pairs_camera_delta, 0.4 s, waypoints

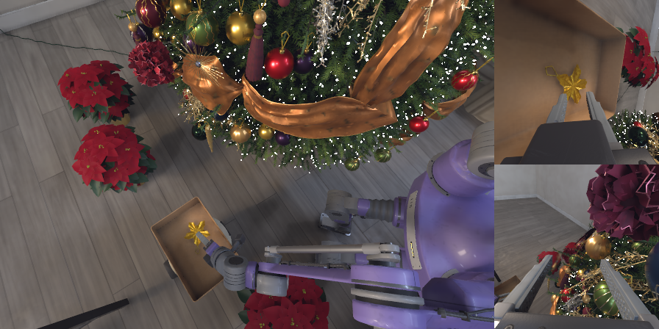R 204 -358 232, -87 -15 48, 30 -92 25, 80. L -159 265 862, -54 -14 83, -53 -72 -46, 32. Camera 1356, 5 -37 -93

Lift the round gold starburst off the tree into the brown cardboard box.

R: position x=+0 y=+0 z=+0 | L: position x=+22 y=-88 z=-130 rotation rx=-13.3 ry=-5.0 rz=+17.6
